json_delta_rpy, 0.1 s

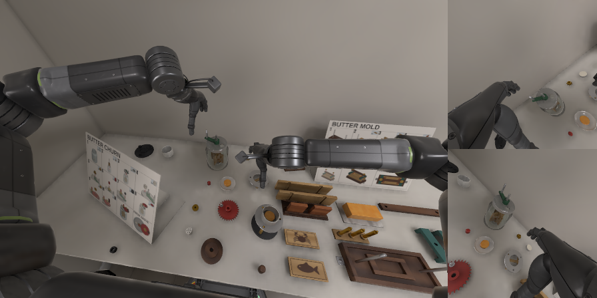R 418 -68 203, -1 0 -100, 98 21 -1, 96, tips 15 -32 111, 21 125 111, 4 126 113, -12 126 109, -29 120 89. L 497 152 343, 0 0 -100, -100 8 0, 96, tips 15 22 118, 21 -116 118, 4 -116 120, -13 -116 116, -28 -114 95. Base. Head 7 46. Camera 73 10 651, 69 9 -72, 12 -99 0

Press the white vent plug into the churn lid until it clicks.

{"right": {"position": {"x": 0.4, "y": -0.4, "z": -0.2}}, "left": {"position": {"x": 0.3, "y": -0.5, "z": -0.1}}, "base": {"forward": -1.0, "left": 0.0, "turn_left": 0.9}}
